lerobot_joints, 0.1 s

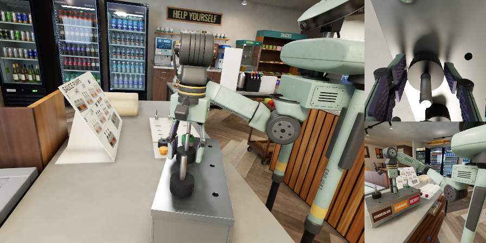R joints 23 106 -65 107 113 -108 -162, 581 235 154, 0 0 -100, -96 29 0, 56. Torso joints 606. Base. Camera 607 688 397, -2 -94 -34, -100 -1 8
{"j1.pos": 22.9, "j2.pos": 105.8, "j3.pos": -65.4, "j4.pos": 106.7, "j5.pos": 113.1, "j6.pos": -107.8, "j7.pos": -162.4, "grip.pos": 47, "t1.pos": 606.1, "forward.pos": 0.0, "left.pos": 0.0, "turn_left.pos": 0.0}

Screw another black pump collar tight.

{"j1.pos": 22.9, "j2.pos": 105.8, "j3.pos": -65.4, "j4.pos": 106.7, "j5.pos": 113.1, "j6.pos": -107.9, "j7.pos": -162.4, "grip.pos": 13, "t1.pos": 606.0, "forward.pos": -0.1, "left.pos": 0.0, "turn_left.pos": 0.0}
